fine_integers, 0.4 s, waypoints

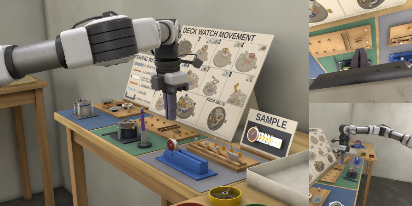R 763 142 905, 1 0 -100, 29 -96 0, 3. Base. Camera 369 -1132 1281, 26 93 -25, 96 -28 -5
76333,14172,90531,31035,4647,166,336,0,0,0

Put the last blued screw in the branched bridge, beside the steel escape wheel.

67099,16871,91457,31022,4314,27,460,6,0,0
